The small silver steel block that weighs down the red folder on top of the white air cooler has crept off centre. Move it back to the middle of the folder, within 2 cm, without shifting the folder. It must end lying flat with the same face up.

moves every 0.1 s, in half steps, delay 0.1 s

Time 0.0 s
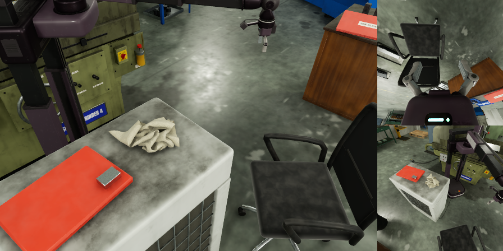C542 R580655544500600500496500600070e556606551

hold
R494500488500504500500
R482500472500510500500
R469500450500518500500
R458500431500526500500
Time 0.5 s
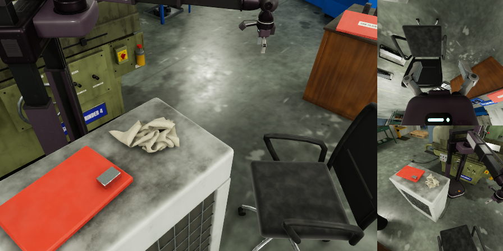C542 R578655540500600500501500600070e555606549

R450500419500530500500
R446500410500532500500
R441500405500534500500
R441500405500534500500
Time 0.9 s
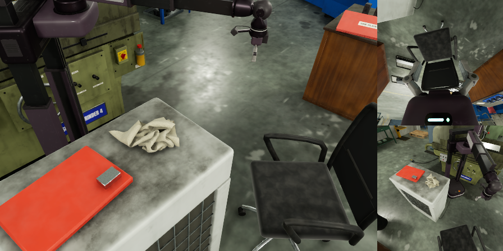C542 R566655522500600500524500597070e545606533

R440500407500534500500
R439500409500536500500
R439500409499536502500
R439500409499534502500
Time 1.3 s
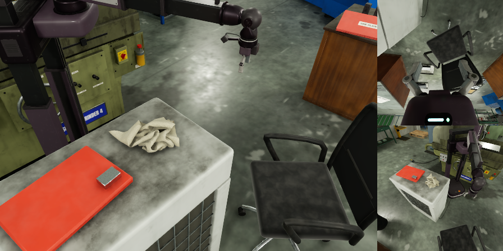C542 R553655501500600501549499587070e533606515

R437500408500534500500
R437500410498534499500
R434500411497534501500
R433500413499534502500
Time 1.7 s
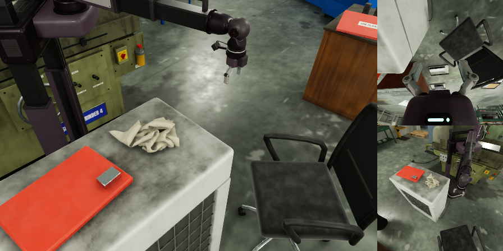C542 R539655482500600500570500571070e521606498

R433500413500534500500
R433500413500534500500
R431500416500534500500
R430500415500534500500
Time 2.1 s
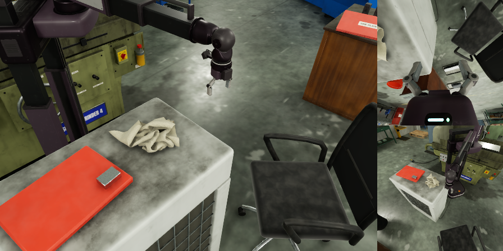C542 R525655462500600501586499551070e508606481

R429500417499534502500
R426500418499536502500
R425500420500536500500
R425500420498534499500
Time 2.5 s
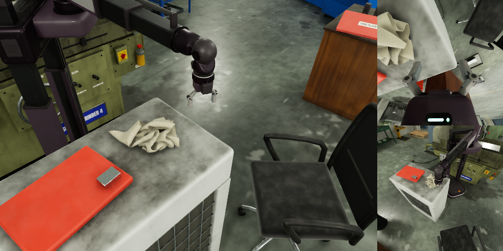C542 R509655444500600501596500526070e494606465

R423500419497534501500
R422500421499534502500
R422500423500534500500
R421500425500534500500
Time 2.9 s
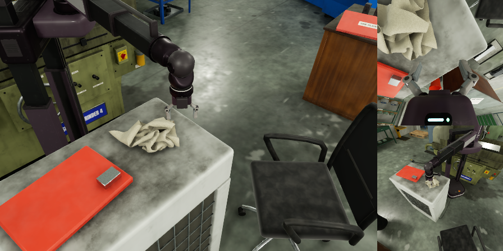C542 R492655427500600500600500501070e480606449

R420500426500534500500
R420500426500534500500
R418500425499534502500
R417500427499534502500
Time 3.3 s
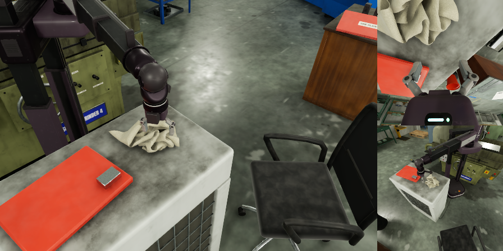C542 R474655411501600501597499475070e464606434

R416500429500534500500
R416500429500534500500
R422500432499534502500
R427500439499530502500
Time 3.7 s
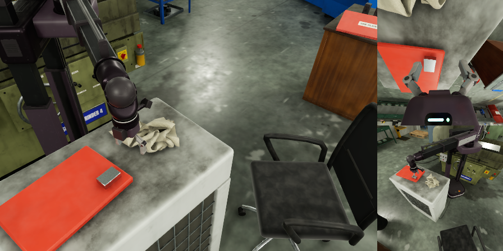C542 R456655395501600501587500450070e448606419

R440500449500524500500
R454500462500520500500
R466500473500514500500
R480500482499508502500
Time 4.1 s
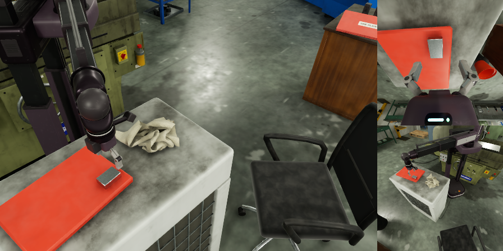C542 R445655385501600501578500437070e437606409

R489500490499504502500
hold
hold
hold
R498500504
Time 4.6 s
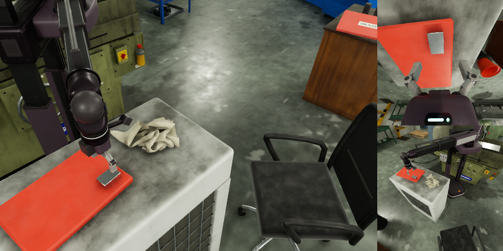C542 R442655383500600501575500434070e434606406

R494500508500498500500
R493500510
R496500509
R498500504
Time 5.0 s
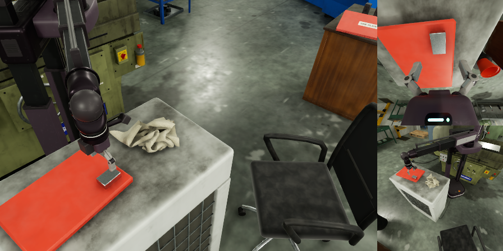C542 R441655384500600500576500435070e433606408

hold
R500500500
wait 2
R500510500e499510502
R500526500e499526502
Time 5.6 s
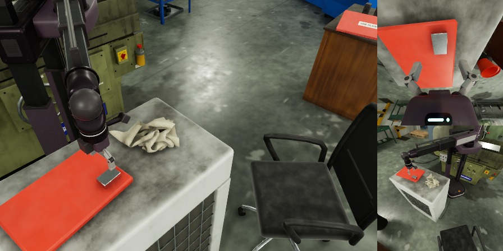C542 R440655385500600500576500435070e433606408

R500542500e499538502
R500552500e499544502
R500558500e499544502
R500558500e499544502
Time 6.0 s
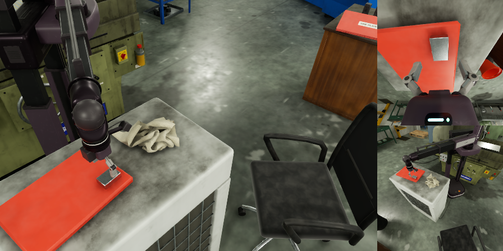C542 R440664385500600500576500435070e433614408

R502556501e499544502
R502548501e499544502
R500530500e499530502
hold
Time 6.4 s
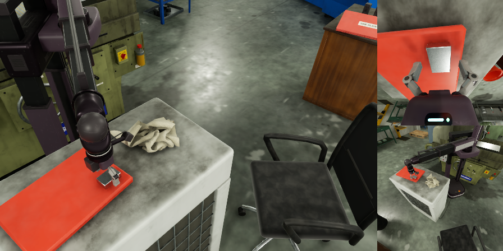C542 R440673385500600500576500435070e433624408

hold
hold
hold
R502500501
R505500503500498500500
